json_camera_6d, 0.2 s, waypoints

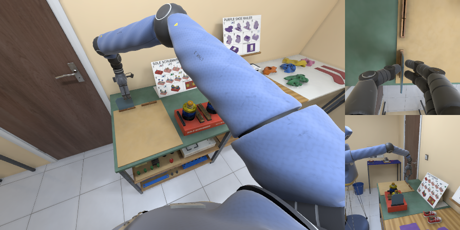R -339 -142 889, 3 74 67, 36 62 -70, 9, tips 0 -16 176, 15 15 178, -15 16 178. Head -12 47. Camera 1451, 0 -68 -73
{"arm": {"position": [-0.339, -0.142, 0.889], "rotation": [0.931, -0.265, 0.252, 0.364, 0.618, -0.697], "gripper": 0.009, "thumb": [0.000, -0.016, 0.176], "index": [0.015, 0.015, 0.178], "middle": [-0.015, 0.016, 0.178]}, "head": [-0.209, 0.819]}

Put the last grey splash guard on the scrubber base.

{"arm": {"position": [-0.339, -0.142, 0.889], "rotation": [0.932, -0.263, 0.252, 0.363, 0.619, -0.696], "gripper": 0.002, "thumb": [0.000, -0.012, 0.176], "index": [0.015, 0.011, 0.178], "middle": [-0.015, 0.012, 0.178]}, "head": [-0.209, 0.819]}
